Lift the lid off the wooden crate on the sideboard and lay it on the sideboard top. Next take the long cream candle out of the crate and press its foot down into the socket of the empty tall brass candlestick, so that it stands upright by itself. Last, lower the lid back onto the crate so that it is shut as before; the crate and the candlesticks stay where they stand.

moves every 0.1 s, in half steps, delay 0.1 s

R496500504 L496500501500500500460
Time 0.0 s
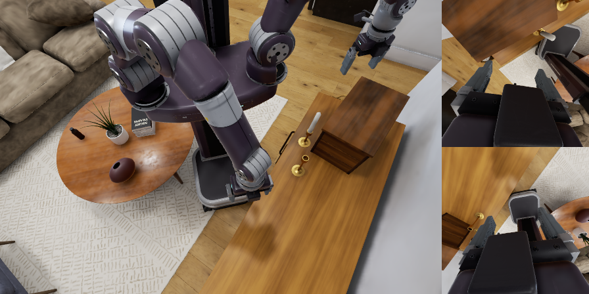C561 R505665297499600500402499480094e468553330 L607648404500600501402500480094e560536397

R484500498500504500500 L497508506501502496460
R462498493500508500500 L499522507504506487469
R439496487500514500500 L501534510507510479500
R425494481500518500500 L504542513509514475500
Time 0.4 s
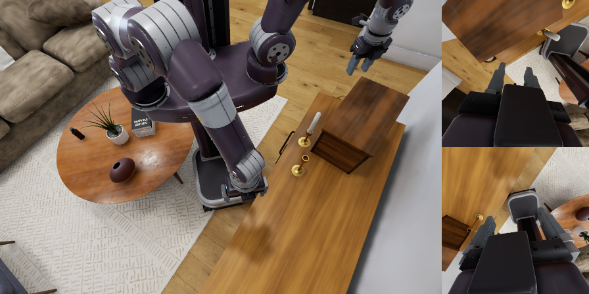C561 R500664295499600501401499484094e466552329 L608651404506600503402507483043e560536397

R414494478500520500500 L504544516507516470500
R410492477500522500500 L507544521505516468500
R410492477500522500500 L507546513499518467500
R407492477499522501500 L506546506492520469500
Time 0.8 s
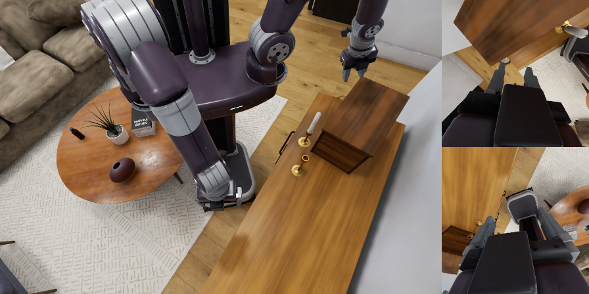C561 R482662290500600501400500500094e456549326 L610661406529596507404529495043e563541398

R405492478499522501500e490506484 L507540513490518467500e548550531
R404494482501522501500 L504536513490518467500
R404494485500522500500 L503536511489518469500
R404494491499522501500 L501534507488518470500
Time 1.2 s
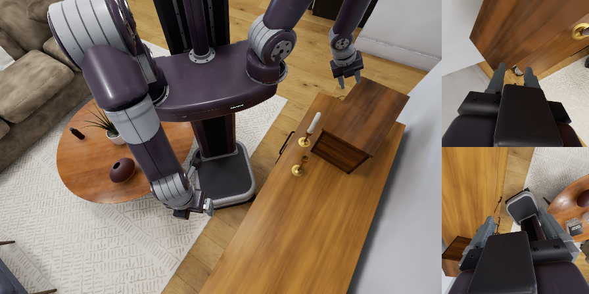C561 R462660285500600501402500518094e445546324 L612671407550586494414550506043e570550408

R402492495500522503500 L500532508486518469500
R402492498501522501500 L499532507486518469500
R402494503501522501500 L497532506486518469500
R404494508499522501500 L497530506486518469500
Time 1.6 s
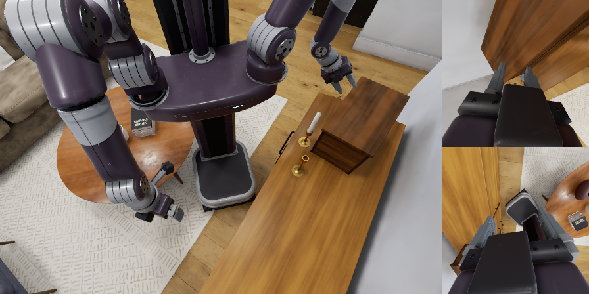C561 R441658284500600501406500534094e433543324 L612678408566572478429569512043e572565423

R404494513499522501500 L497528506488516470500
R404494519501520501500 L496528504488516470500
R404494522501520501500 L494526503486516469500
R405494526501520501500 L493526501486516469500
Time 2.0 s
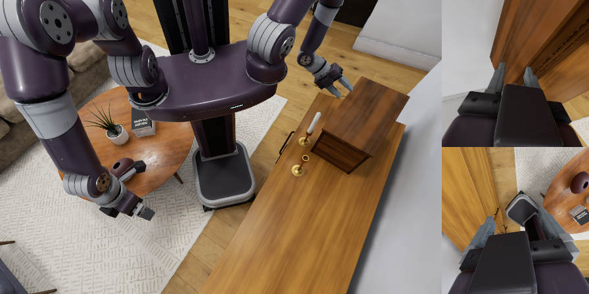C561 R421656287500600500413500549094e422541326 L612684408576553463448584512043e569583435

R406494528501520501500 L493524501486516469500
R406494528501520501500 L494522500486516469500
R408496529501520501500e499496501 L494520497489514469500e514580500
R406496530501520501500 L494520497489514469500
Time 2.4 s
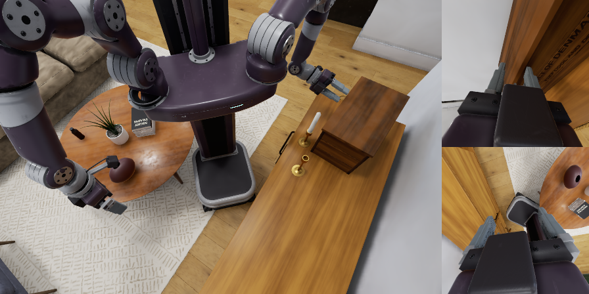C561 R401654292501600501422500562094e412540330 L612689407580529448471595509043e565602442

R408496529501518501500 L494516497488514470500
R415496525501516501500 L496512496489514472500
R429498522501514501500 L497512494492512477500
R445498518501512501500 L496510496493508482500
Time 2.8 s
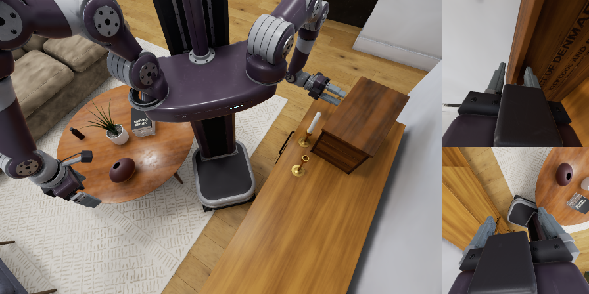C561 R383653298501600501431500573094e402541334 L611692405578507438493600503043e563619444

R465500510500508503500 L497506500494504489500
R483502506
hold
hold
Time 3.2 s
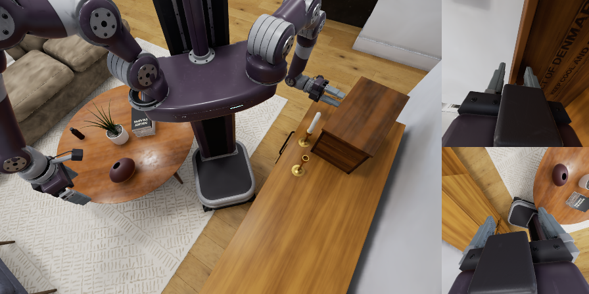C561 R378652300500600500435499576094e399541335 L612693405576500435500600500043e562626442

hold
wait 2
R493506501 L496502504
R491506503 L494502506
hold
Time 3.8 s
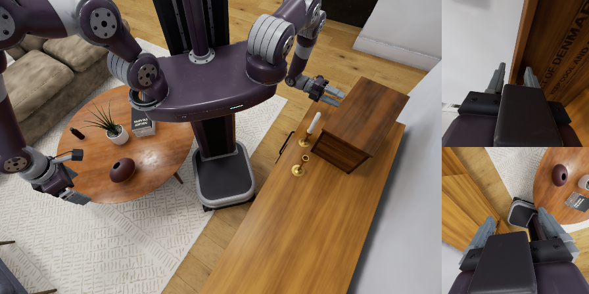C561 R377652300499600501435499576094e399541335 L611693405576500435500600500043e562626442

hold
hold
L499500501
L501500499
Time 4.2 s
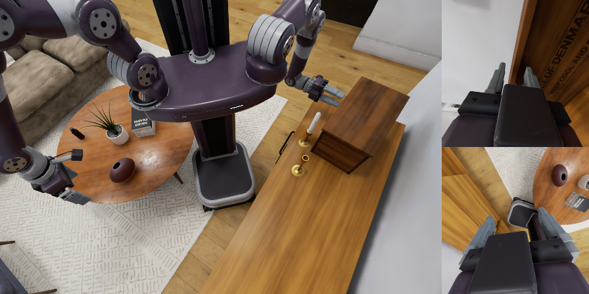C561 R377653300499600501435499576094e399541335 L611693405576500435500600500043e562626443

L503502497
L504502496
L504502496
L503502497
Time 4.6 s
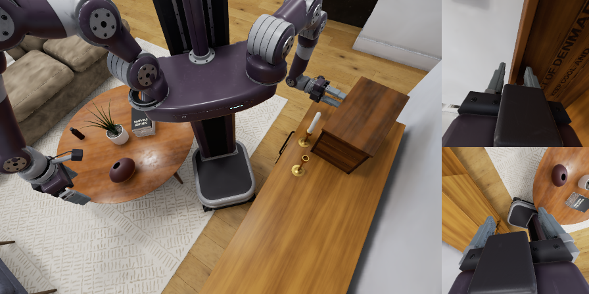C561 R377653300499600501435499576094e399541335 L613693404576500435500600500043e563626442

L501502499
L501500499
L503500497
L503502497
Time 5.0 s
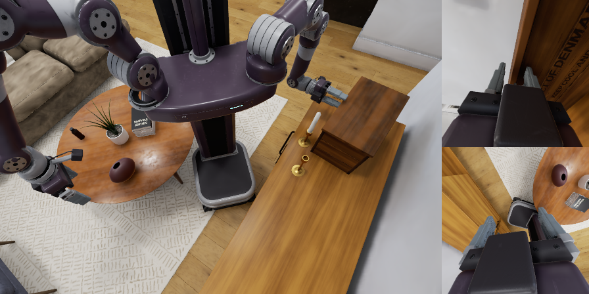C561 R377653300499600501435499576094e399541335 L614693403576500435500600500043e564626441

R497502503 L496500501
L497502503
hold
hold
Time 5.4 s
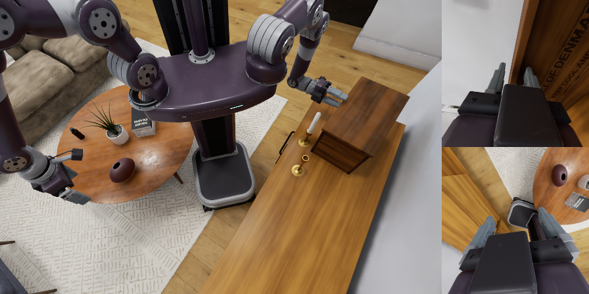C561 R377652300499600501435499576094e399541335 L614693402576500435500600500043e564625440

L497500503
hold
L497500503500500500460
L499502504500500500460
L497502503501500499460
hold
L497500503
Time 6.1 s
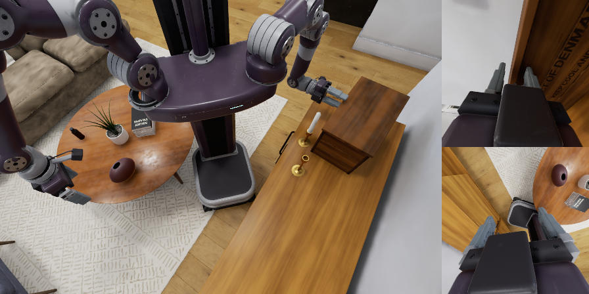C561 R377652300499600501435499576094e399541335 L614693402576500435500600501038e564625440

L497500503500500500478
L497500503
hold
hold
L497494503500500503500
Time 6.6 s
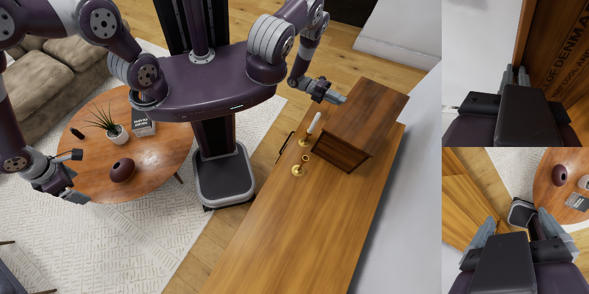C561 R377652300499600501435499576094e399541335 L614693402576500435500600501014e564625440

L497490503503500506500
L497488503503500506500
L496488504501500504500
L493490507500500503500
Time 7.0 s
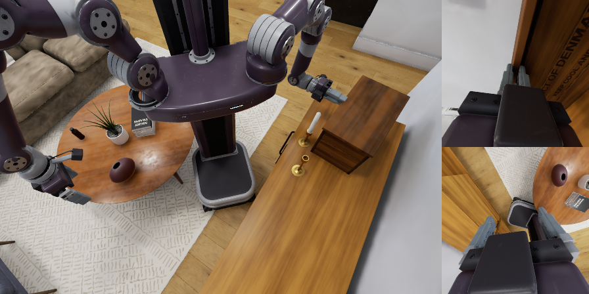C561 R377652300499600501435499576094e399541335 L614691402576505436497600504014e565621441

L489494511
L487498513
L487500513
L490502510496498499500
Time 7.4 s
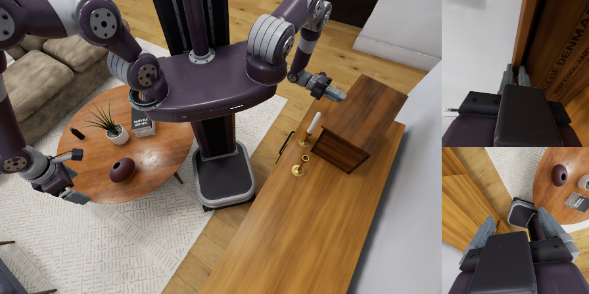C561 R377652300499600501435499576094e399541335 L612690404576507435495600505014e564619443

L494504506494498497500
L494504503
hold
hold
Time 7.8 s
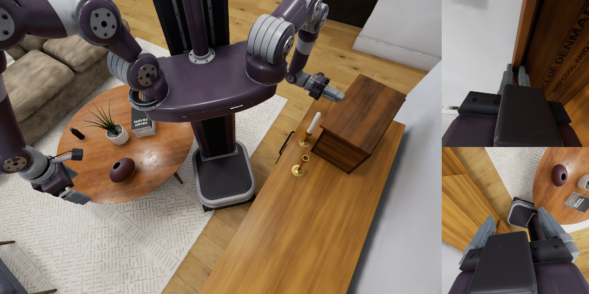C561 R377652300499600501435499576094e399541335 L611691405576505436497600504014e562621443

L497500503499500501513
hold
hold
L497502503
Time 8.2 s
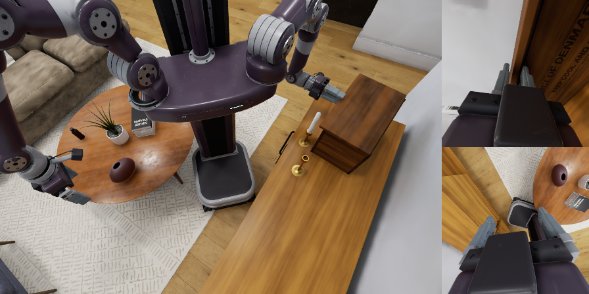C561 R377652300499600501435499576094e399541335 L611691405576505436497600504027e562620443

hold
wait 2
L501502499
L507502496
L509502494
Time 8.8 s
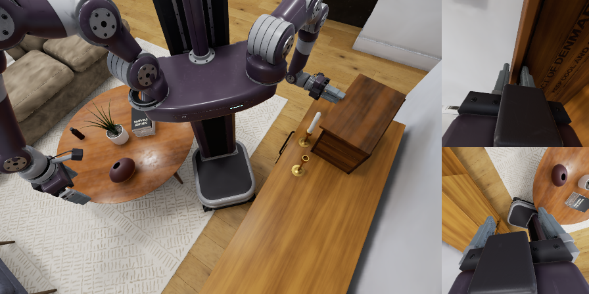C561 R377652300499600501435499576094e399541335 L612691404576505436496600503027e563621443

L507502493
L503500497
hold
hold
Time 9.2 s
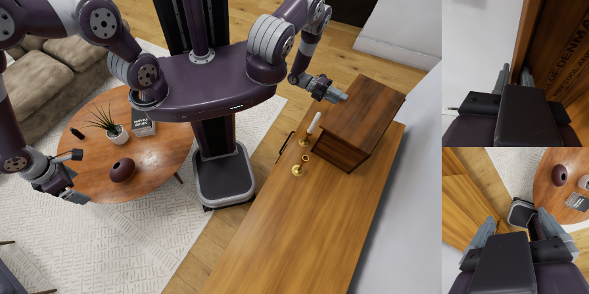C561 R377652300499600501435499576094e399541335 L614691403576505436496600503027e565621441

hold
L497502503500500500473
hold
hold
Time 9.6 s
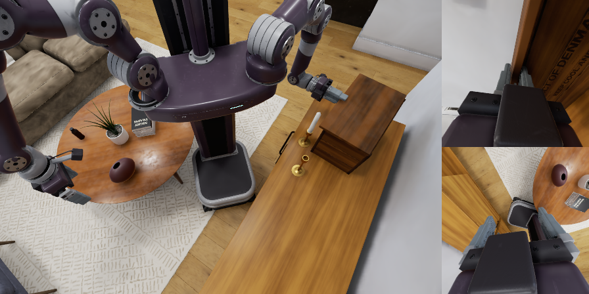C561 R377652300499600501435499576094e399541335 L614691403576505436496600503014e565620441

hold
hold
hold
L497490503496500499500
L497478503
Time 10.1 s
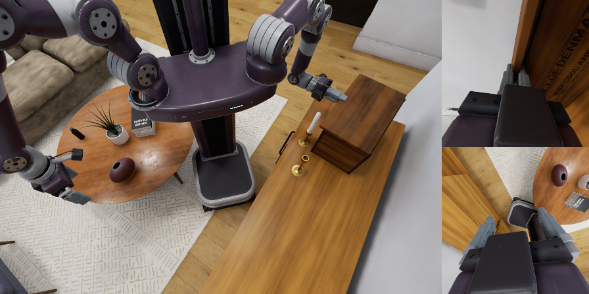C561 R377652300499600501435499576094e399541335 L614691403576505436496600504014e565620441

L496466504496500496500
L496460504496500493500
L496462504496502493500
L497468503494502494500
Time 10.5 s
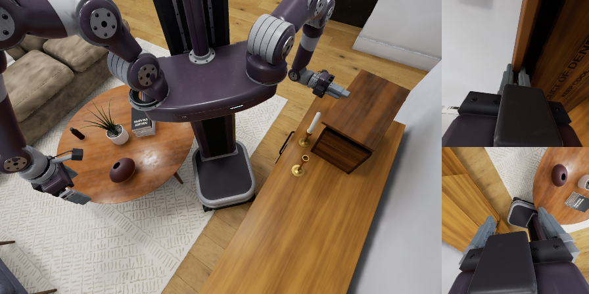C561 R377652300499600501435499576094e399541335 L613684403577503436498600502014e565615442

L497482503
hold
hold
L500490489499498496500
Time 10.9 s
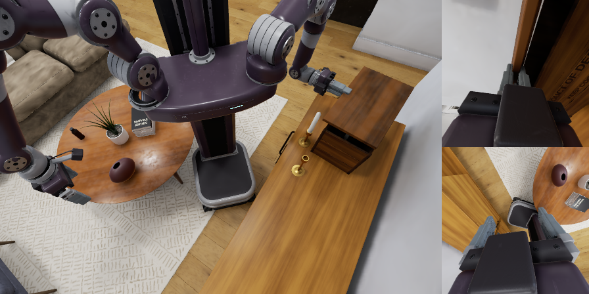C561 R377652300499600501435499576094e399541335 L613680403576502435499600501014e565612443

L503480475
L507472462497498497500
L509466452497498497500
L508460442497498497500
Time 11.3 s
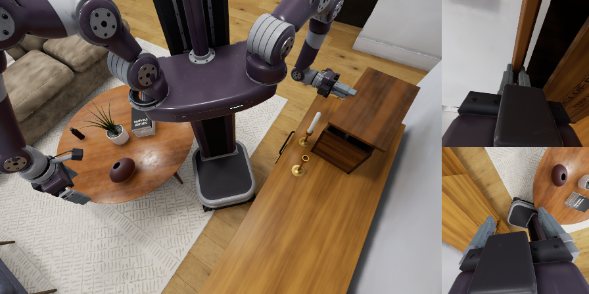C561 R377652300499600501435499576094e399541335 L616676396578501438499600501014e569608439

L506458435497496497500
L502460434
L498464438497498497500
L495470441497498497500
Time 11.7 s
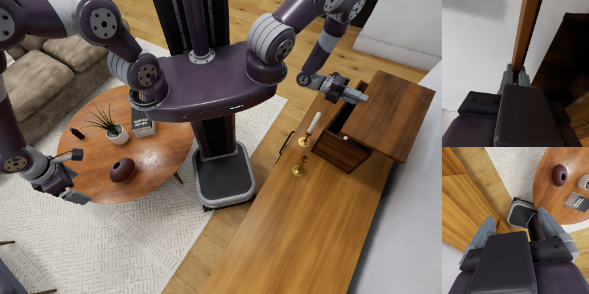C561 R377652300499600501435499576094e399541335 L618667381581501441499600501014e578601426

L489476441499498496500
L482484445499498496500
L476488447
L474494450499500499500
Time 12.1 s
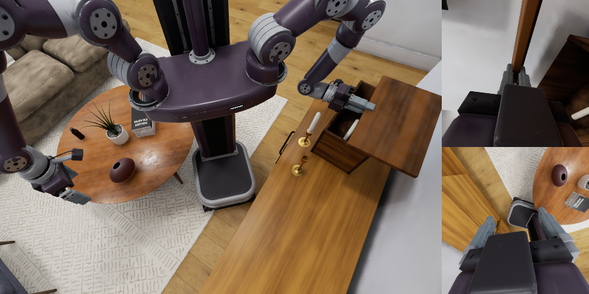C561 R377652300499600501435499576094e399541335 L616662367583501444500600501014e584598410

L471498456499500499500
L469502457497500497500
L468504459e494506400
L468506462e475498406
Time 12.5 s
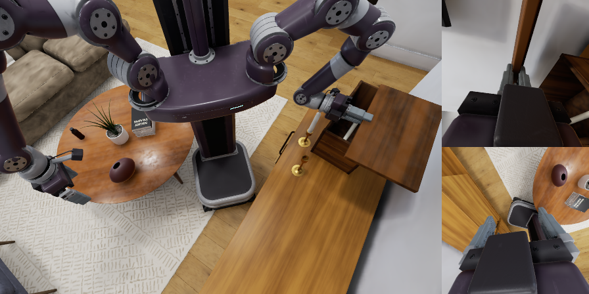C561 R377652300499600501435499576094e399541335 L611662355584501446499600500014e586600393

L471506464500502497500e465494413
L472504469e464494421
Re521494493 L473502470e465498428
Re518492490 L475502472e468500430
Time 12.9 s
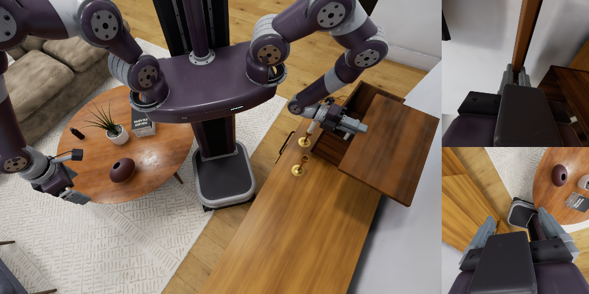C561 R377653300499600501435499576094e399541336 L605665347584502446498600501014e578600377

L476500470e469502435
Re520494492 L476500470e468502439
Re518492490 L478500472496502493500e465502447
L475502472e462502453
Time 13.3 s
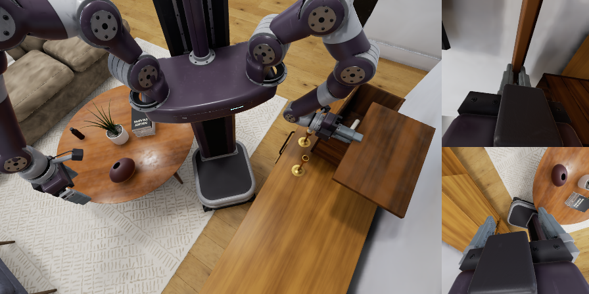C561 R377652300499600501435499576094e399541335 L601667339584502446498600501014e569602364

Re520494492 L475504472497504494500e464500457
L473506470e464500460
L472510469499504499500e466500460
L469508469
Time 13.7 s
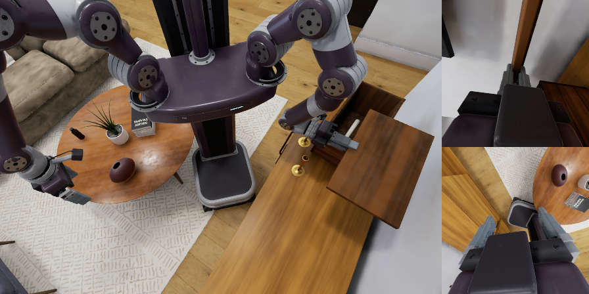C561 R377652300499600501435499576094e399541335 L596668332584500445500600500014e559603355

L466504469499504499500
L465504467499506499500
L463502469499506496500
L461502471499506496500
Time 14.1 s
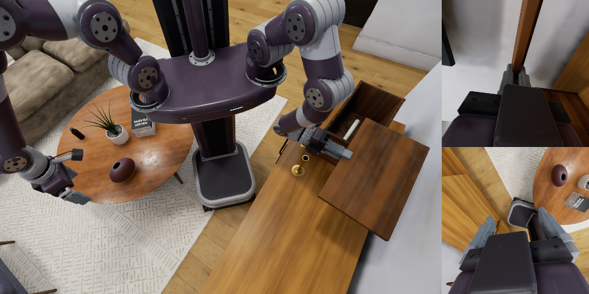C561 R377652300499600501435499576094e399541336 L589669325582500443500600500014e549604346

L458502471499506499500
L458500471
L456498473497504497500
L454498473497506497500
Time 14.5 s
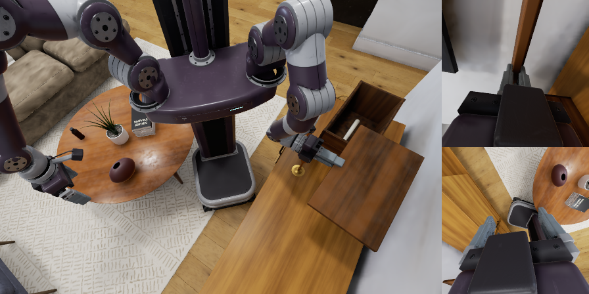C561 R377652300499600501435499576094e399541336 L581670318581500441500600500014e537604340

L452498474499506499500
L451496473
L449498474497504497500
L446498474
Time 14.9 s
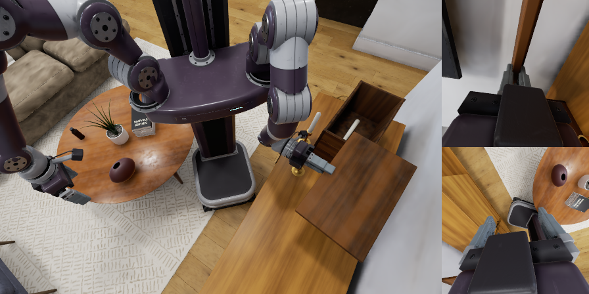C561 R377652300499600501435499576094e399541336 L572669312579500439500600500014e524603336

L445496476499504499500
L444494474
L441494474
L434494473499502496500
